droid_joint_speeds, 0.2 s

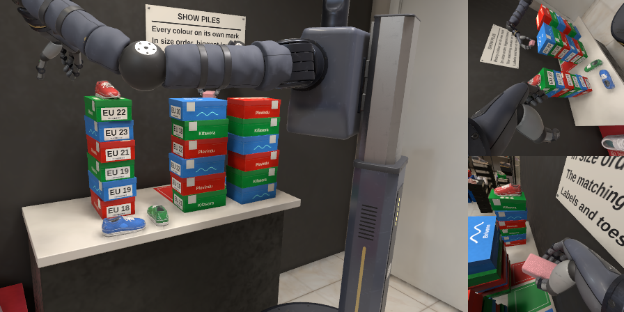R joints 78 49 -60 84 98 -71 10, 604 -201 399, -21 35 -91, 88 48 -1, 38, tips 16 21 124, 21 74 125, 4 74 125, -13 73 121, -28 74 109. L joints 81 59 -43 58 105 -97 -98, 600 460 470, 50 -2 -87, 3 100 0, 68, tips 15 -5 124, 21 -88 125, 4 -88 125, -13 -88 121, -27 -90 109. Torso joints 655. Base. Camera -298 1041 508, 52 -82 -23, -84 -54 4

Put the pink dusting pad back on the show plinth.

[-0.13, 0.08, 0.00, -0.27, 0.53, -0.25, -1.04, 0.76, 0.000, 0.000, 0.000, 0.000, 0.000, 0.000, 0.000, 0.000, 0.000, 0.000, 0.000, 0.000, 0.000, 0.000, 0.000, 0.00, 0.00, 0.00, 0.00, 0.00, 0.00, 0.00, 0.29, 0.000, 0.000, 0.000, 0.000, 0.000, 0.000, 0.000, 0.000, 0.000, 0.000, 0.000, 0.000, 0.000, 0.000, 0.000, 0.002, 0.000, 0.000, 0.00]
